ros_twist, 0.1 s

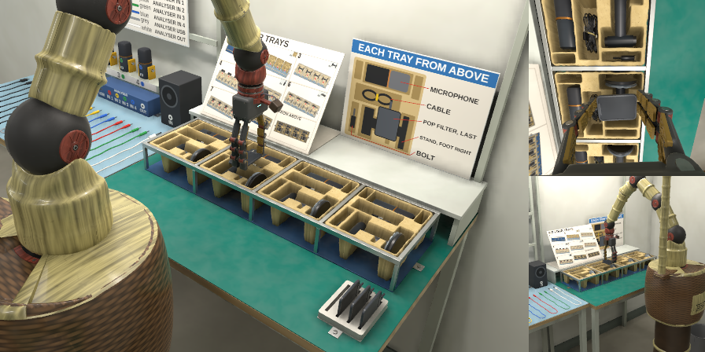R 603 40 143, 1 -2 -100, -100 -5 -1, 81. Base. Camera -349 -710 825, 69 50 -52, 61 -79 4

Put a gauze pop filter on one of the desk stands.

twist: {linear: {x: 0.005, y: 0.001, z: -0.095}, angular: {x: 0.00, y: 0.00, z: 0.00}}
gripper: {position: 0.073}
cmd_vel: {linear: {x: 0.000, y: 0.000}, angular: {z: 0.00}}
